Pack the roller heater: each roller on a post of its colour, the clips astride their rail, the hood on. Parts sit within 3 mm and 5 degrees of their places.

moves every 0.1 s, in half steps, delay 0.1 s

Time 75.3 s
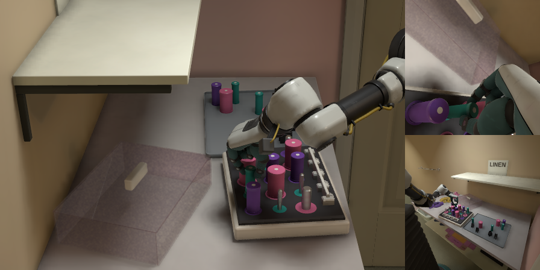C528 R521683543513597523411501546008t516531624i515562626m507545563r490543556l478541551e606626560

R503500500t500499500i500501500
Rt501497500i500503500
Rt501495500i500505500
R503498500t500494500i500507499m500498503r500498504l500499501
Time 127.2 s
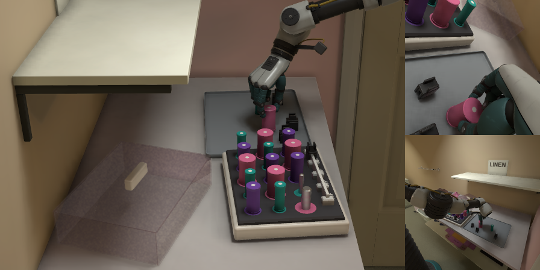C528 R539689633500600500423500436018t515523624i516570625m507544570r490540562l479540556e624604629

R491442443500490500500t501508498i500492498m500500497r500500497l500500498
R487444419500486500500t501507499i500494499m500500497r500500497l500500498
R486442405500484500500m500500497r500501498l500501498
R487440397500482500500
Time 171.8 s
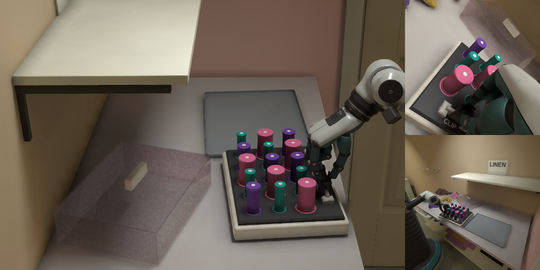C528 R559684541498600500401498490005t515532624i516560625m506545563r490542556l478542551e656647514

R498508499t501504499i501497499
R498502499t500499500i500501500m500500501r500499500
Rt500497500i500503500m500500501r500499500
Rt500495500i500504500
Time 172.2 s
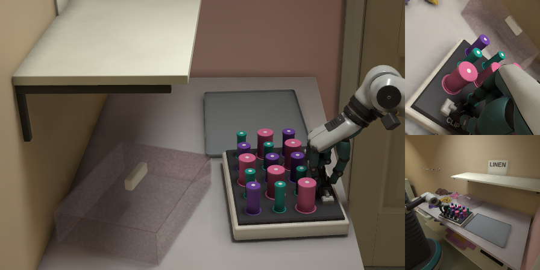C528 R559686541498600500401498490007t515531624i516561626m506545563r490542556l478542551e656647514

Rt500494500i499506500m500498503r500498502l500499501
R500498497t500497500i499504500m500500504r500499506l501498505
R500496497i499503500m500499507r500499505l500498504
R498476499i500501500m500500504l501498504
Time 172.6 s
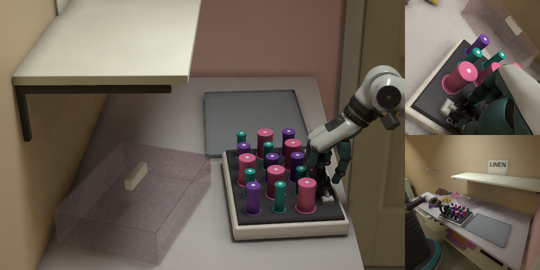C528 R559686541498600500401498490015t515526624i515567626m506544567r490540560l478540554e656647514

R496454499m500501504r500500502l501498503
R482438503502502501500m500500502r500500502
R464430509502506504500m500500502r500500502l500500502
R444426513500510506500m500500502r500500502
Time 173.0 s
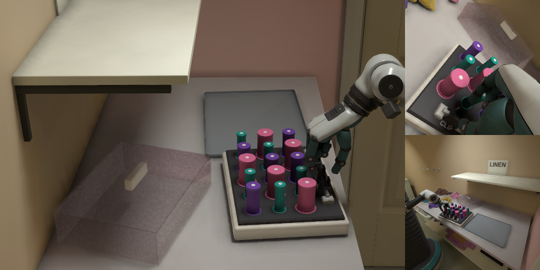C528 R557676541497600501400497491015t515526624i515568626m506544572r491540563l479538558e652647516

R433424517500512506500r500500502
R429424519502512504500m500500502l500501501
R429422519500512506500r499500501
R428422518500512506500
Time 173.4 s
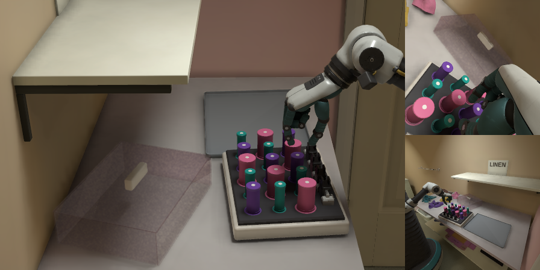C528 R543660545493600501400493500015t515526624i515568626m507544574r491540565l479539559e633646517

R429424519502512507500r500500501
R429424519502512507500
R433426517502512507500
R443436512500510506500
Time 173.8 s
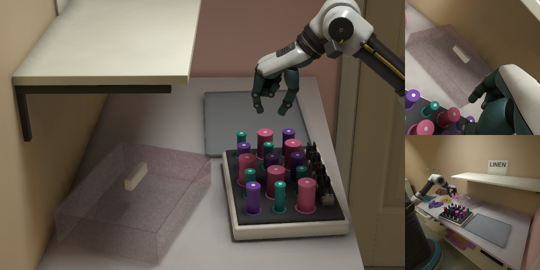C528 R528645550489599503401488508015t515526624i515568626m507544574r490540566l479539559e614641518

R458452509502508504500
R478472505
hold
hold
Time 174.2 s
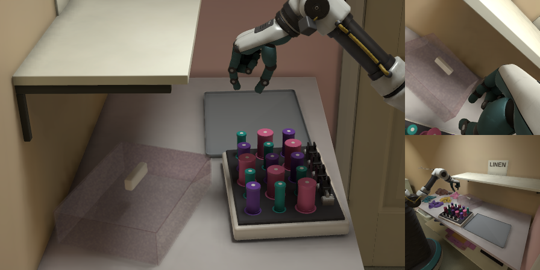C528 R520637552487599504402486513015t515526624i515568626m507544574r490540566l479539559e607637518

R503496497
hold
hold
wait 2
R503496497
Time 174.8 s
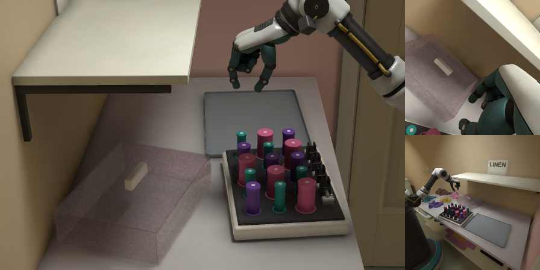C528 R520637552486599504402486513015t515526624i515568626m507544574r490540566l479539559e607637518

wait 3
R501500496
R501508496e503512505
R500522497e502526507
R501536498e502540507
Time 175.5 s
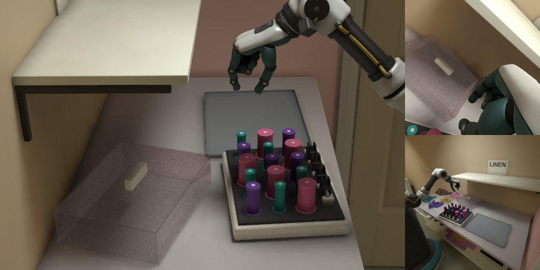C528 R520640552486599504402486513015t515526624i515568626m507544574r490540566l479539559e607640517

R501544498500500500500e503546505
R501550498e505548504
R500544497e502546504
R501538496e499544504
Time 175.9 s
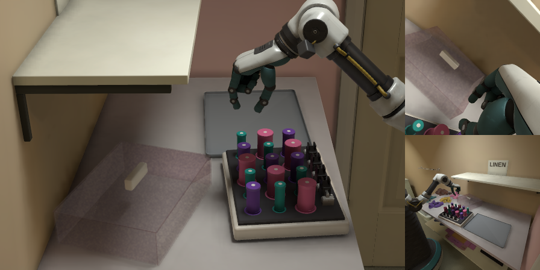C528 R520651552487599504402486513015t515526624i515568626m507544574r490540566l479539559e608650517

R501536496500500500500e499544504
R503534497e498544506
R501536498e499544507
R501538498e500544506
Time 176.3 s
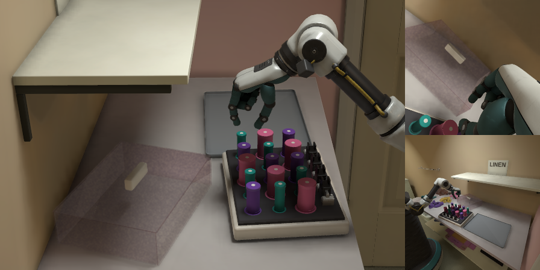C528 R520659552487599504402486513015t515526624i515568626m507544574r490540566l479539559e607659518

R501536498e499544504
R503536497e499546504
R500536497e498546506
R500536497e498544506
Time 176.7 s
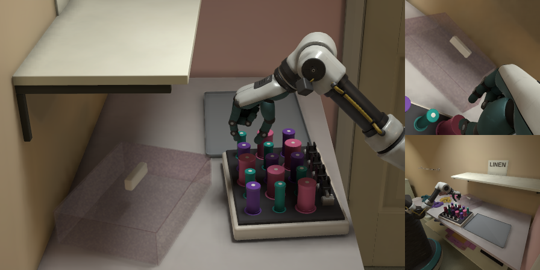C528 R520668552487599504402486513015t515526624i515568626m507544574r490540566l479539559e607669518

R501534498e498544506
R503524497e494542508
R503510497e491530508
hold
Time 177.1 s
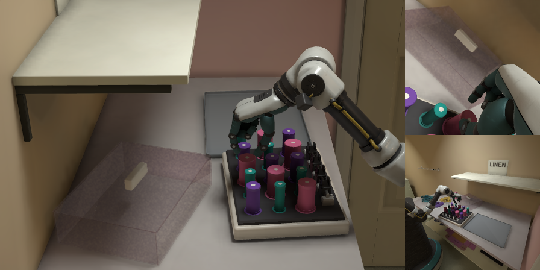C528 R520674552487599504402486513015t515526624i515568626m507544574r490540566l479539559e605677519

R500494497
hold
hold
hold
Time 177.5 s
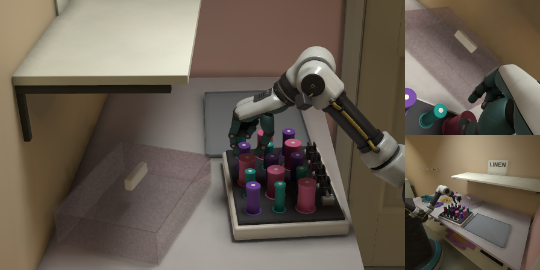C528 R520673552486599504402486513015t515526624i515568626m507544574r490540566l479539559e605677519

R477500496500502503500
R448500493500506503500
R421498488500510506500
R405498488502512507500
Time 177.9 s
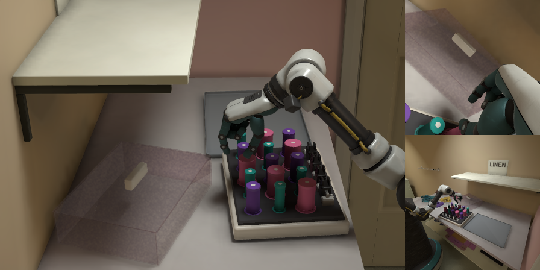C528 R510674551484599504403484516015t515526624i515568626m507544574r490540566l479539559e598674514

R395498488502512507500
R395498488502512507500
R394498486501512508500
R393498488501514508500
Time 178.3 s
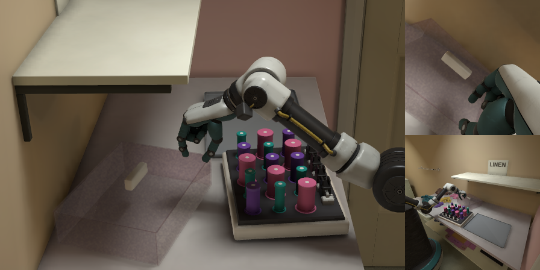C528 R487674549481598506405480525015t515526624i515568626m507544574r490540566l479539559e584665509

R394498489502514510500
R397498489502512510500
R417504490502510507500
R440506491502508504500
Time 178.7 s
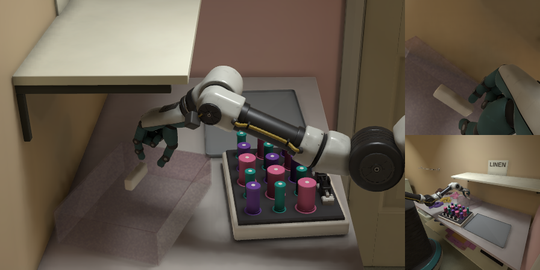C528 R466675547477597508409475532015t515526624i515568626m507544574r490540566l479539559e572651508

R470504495
R491498498500502503500
hold
hold
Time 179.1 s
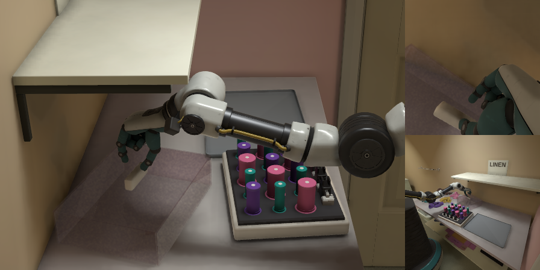C528 R462676547476597509410474534015t515526624i515568626m507544574r490540566l479539559e570648508

hold
R503510497
R503520497t500505500i500494500
R503528497
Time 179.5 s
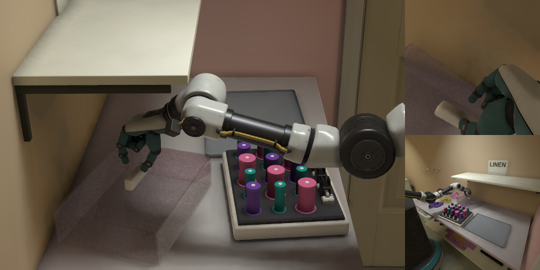C528 R462678546476597509410474534013t515527624i515567626m507544574r490540566l479539559e570649508

R501526498t500505500i500494500
R504522498t500504500i501494500
R504510498t500499500i501494500
R501504498t500507498i501491497m500500499r500500499
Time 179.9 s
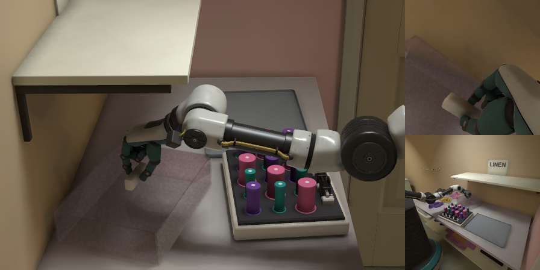C528 R462682547475597509410474534007t515531625i516561627m507544574r490540566l479539559e571650508

Rt502521492i504477490m500500497r500500497l500500498
Rt504534485i507467482l501500497
R503498497t505536482i507465480m500500497r500500497
Rt505536482i507464479m500500497r500500497l501501498
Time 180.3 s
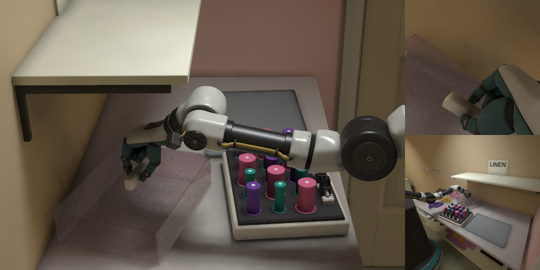C528 R462683547476597509410474534004t515533624i516559625m507544571r490540563l479539557e571649508

R503494497m500500497r500500497l501500498
R505482497m500500497r500500497l500500498
R508466496502496501500t505535483m500500497r500500497l500500498
R515450497502492501500i507465480m500500497l500500498
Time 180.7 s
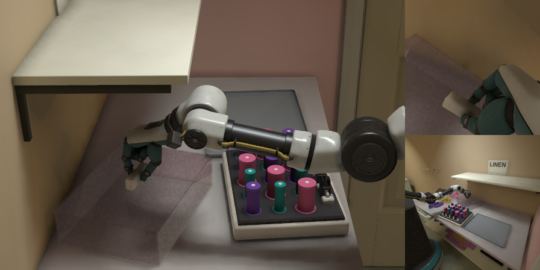C528 R463681546476597509409474533004t515533624i516559625m507544568r491540560l479540554e571650508

R525444495500488500500t504534483i507466481m500500497r500501498l500501498
R536440494500484497500t504534484i507468482m500500497l500501498
R541436495500482497500
R544432495500480497500t504533485i506469483m500501498r499501499l500501499
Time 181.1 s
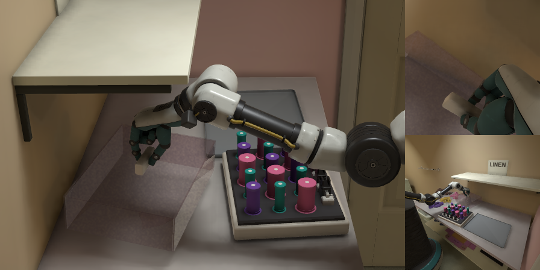C528 R469670546476597506406475524004t515533624i516559625m507544564r491541558l479541552e573653508

R546438495500480497500i506469484
R545444493500480497500r499501499
R541450495500482497500r500501499
R538458498498486499500
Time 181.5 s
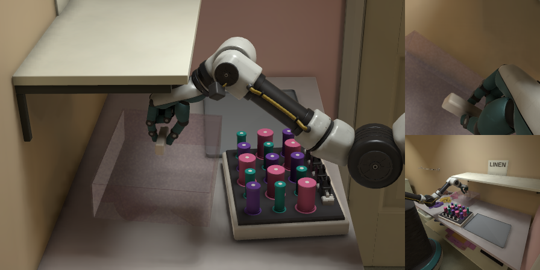C528 R479659545477597503403477510005t515532624i516559625m507545563r490542557l478541551e575655511

R543464499498488499500
R550470503500490497500
R560474506501490498500
R575476513500492500500
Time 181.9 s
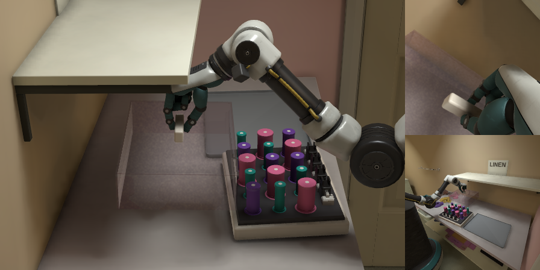C528 R489654546478598501403478502005t515532624i516559625m507545563r490542556l478541551e579658515

R585480517498494499500
R590484521
R590488521498498499500t505532486i505470485r500501499
R590490521
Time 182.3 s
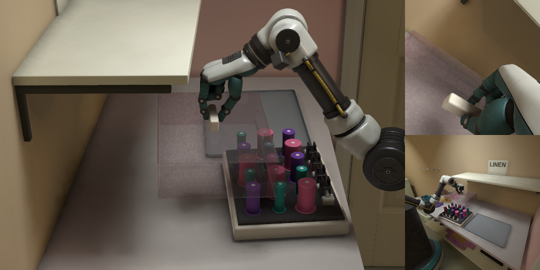C528 R507651550478598500402478499005t515532624i516559625m507545563r490542556l478541551e589665525

R588492522500498500500
R584494521
R578496519498498499500
R565496516498498499500
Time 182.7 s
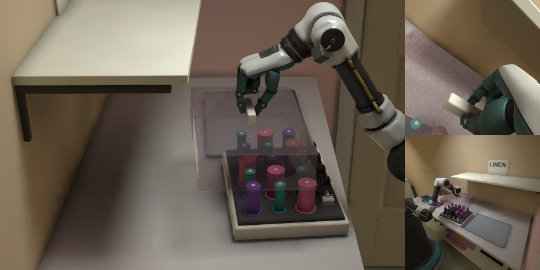C528 R525651555478598500402478498005t515532624i517558625m507545563r490543556l478541551e607669541

R555498512
R545500506500498500500t505532486i505471486
R534502503
R527508502500498500500
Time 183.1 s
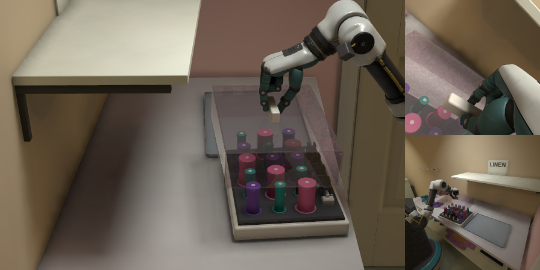C528 R535652557478598500402478497005t515532624i516558625m507545563r490543556l478541551e625666554

R520514501
R516526500t505531486i506473486
R513538498t504530487i505473487
R508546496500498497500
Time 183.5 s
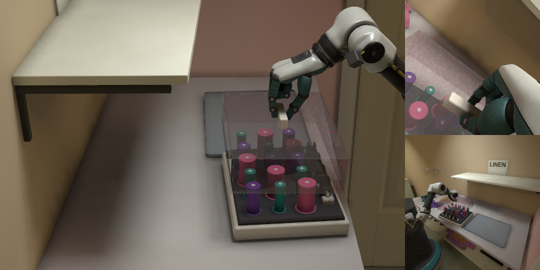C528 R538658558478598499402478496005t516532624i516558625m507545563r490543556l478541551e635665557

R504546498t504531486i505472486
R501540498500500500500
R503530497
R503514497
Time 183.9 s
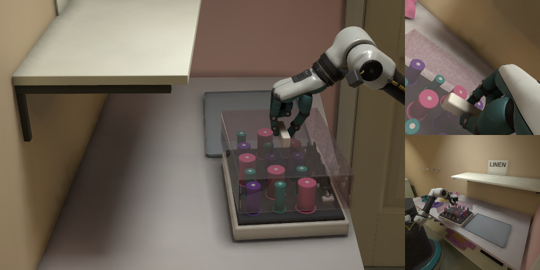C528 R539668558479598499402479496005t516532624i517558625m507545563r490543556l478541551e639668554

hold
R500494497
hold
hold
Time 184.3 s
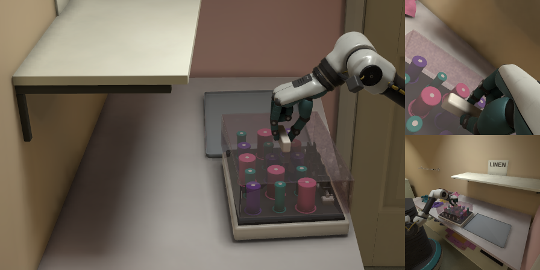C528 R539669558479598499402479496005t516532624i517558625m507545563r490543556l478541551e640669553

R501494498502504501500
R504498498502508501500
R504504498500506500500t505532486i504472486
R503508497
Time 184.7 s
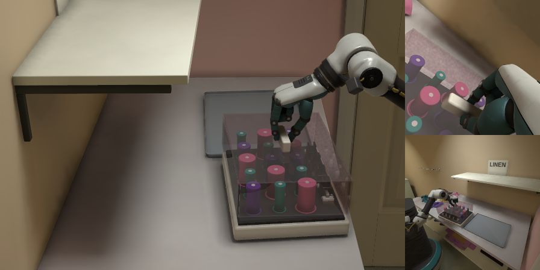C528 R539670558479598500402479499005t516532624i517558625m507545563r490543556l478541551e640670551

R500510497
R500510497
R500508497
R498508496
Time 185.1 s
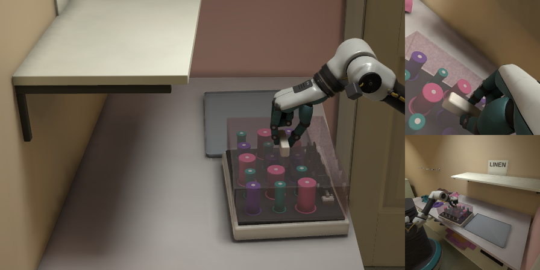C528 R539672558479598500402479499005t516532624i516558625m507545563r490543556l478541551e641671550

R495508496
R494504498
R497500497
hold
